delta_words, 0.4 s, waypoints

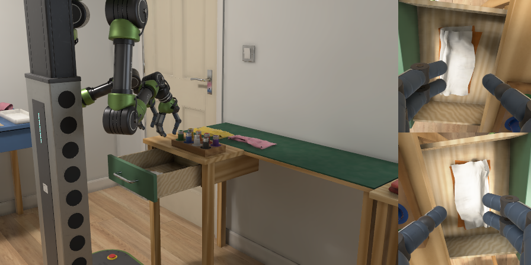R -133 450 1829, 0 100 0, -79 0 -62, 40, tips 0 -29 146, 12 28 147, -12 28 147. L -243 449 1962, 1 100 0, 76 -1 66, 40, tips 0 29 145, 12 -28 147, -12 -28 147. Base. Camera 1337, 0 24 97, 100 0 0

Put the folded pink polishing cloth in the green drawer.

R right 1 tipaway 0 close 1t500500500i500500500m500500500 L near 1 tipaway 0 close 1t500500500i500499500m500500500 B530442500
